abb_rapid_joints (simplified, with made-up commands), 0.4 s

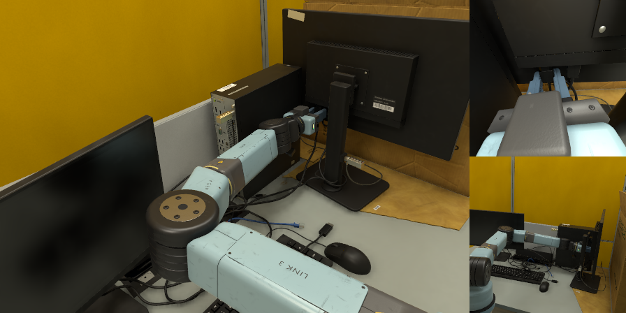R joints -18 86 -83 92 -14 12 98, 824 -523 209, 7 -99 -9, -99 -7 7, 26. Camera 290 286 666, 65 -54 -53, -68 -72 -9
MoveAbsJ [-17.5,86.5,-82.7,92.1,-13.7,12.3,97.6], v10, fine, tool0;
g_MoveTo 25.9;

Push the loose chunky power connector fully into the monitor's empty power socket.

MoveAbsJ [-18.2,87.4,-83.7,92.7,-13.3,12.5,98.3], v20, fine, tool0;
g_MoveTo 0.2;
